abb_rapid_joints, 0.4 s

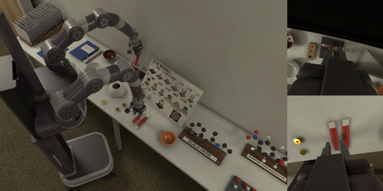R joints -12 61 26 81 1 13 -19, 449 -108 52, 0 0 -100, 50 -86 0, 32. L joints 11 58 12 68 -9 28 28, 608 313 190, 23 12 -97, 52 -85 2, 21. Torso joints 835. Base. Camera 162 -811 1275, 25 55 -80, 93 -37 4
T_ROB_R: MoveAbsJ [-11.7,60.5,25.6,80.8,0.6,12.8,-19.1], vmax, fine, tool0;
T_ROB_R: g_MoveTo 32.4;
T_ROB_L: MoveAbsJ [11.2,57.6,12.5,67.9,-8.9,27.6,28.0], vmax, fine, tool0;
T_ROB_L: g_MoveTo 21.2;
Set_torso [835.0];
Set_base [0.0,0.0,0.0];

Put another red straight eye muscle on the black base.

T_ROB_R: MoveAbsJ [-11.7,60.4,25.7,80.9,0.5,12.5,-18.8], vmax, fine, tool0;
T_ROB_L: MoveAbsJ [11.2,62.6,12.4,63.9,-11.9,26.1,28.4], vmax, fine, tool0;
T_ROB_L: g_MoveTo 13.4;
Set_base [0.0,-0.1,0.0];
